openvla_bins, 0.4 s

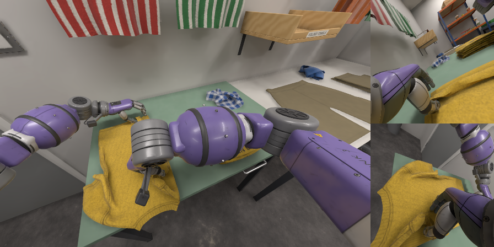R -102 157 398, 29 58 76, -92 -4 39, 45, tips 15 16 124, 21 76 125, 4 76 125, -12 77 122. L -221 -30 601, 46 48 75, -71 70 -1, 36, tips 15 -22 124, 21 -73 125, 4 -73 125, -12 -73 122. Base. Head 0 45. Camera 1231, 0 -71 -71

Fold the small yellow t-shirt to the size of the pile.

126 128 128 127 126 130 118 128 128 128 128 128 128 128 128 128 128 128 128 125 129 126 127 126 130 104 128 128 128 128 128 128 128 128 128 128 128 128 128 128 128 128 128
